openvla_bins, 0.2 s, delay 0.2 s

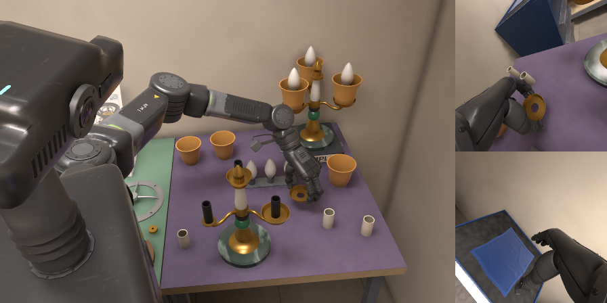R 332 280 91, 8 78 63, 93 -29 24, 96, tips 15 -12 123, 21 106 124, 4 106 125, -13 107 122, -28 104 102. L 205 114 1054, 8 78 63, -65 -44 62, 60, tips 15 -9 125, 24 -83 125, 6 -84 125, -10 -40 59, -21 -40 54. Base. Camera 811, -8 -78 -62

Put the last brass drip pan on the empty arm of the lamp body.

127 128 128 128 128 128 255 128 128 128 128 128 128 128 128 128 128 128 128 128 128 128 108 104 106 128 140 137 119 128 128 128 128 128 128 128 128 128 128 128 128 128 127 127 128 128 128
